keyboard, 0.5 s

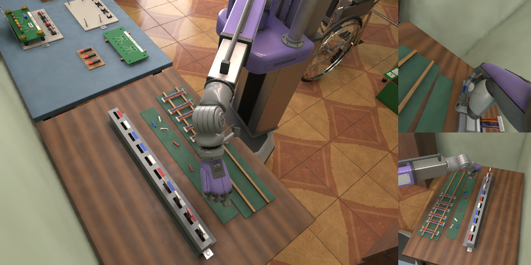R 97 715 296, -8 99 -9, 36 -6 -93, 3, tips 18 31 104, 18 65 105, 7 33 70, -8 29 64, -17 31 57. Base. Camera 1593, 6 81 58, 100 -7 0

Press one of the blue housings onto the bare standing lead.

> a82 r42 w27 k5 q6 j8 x3
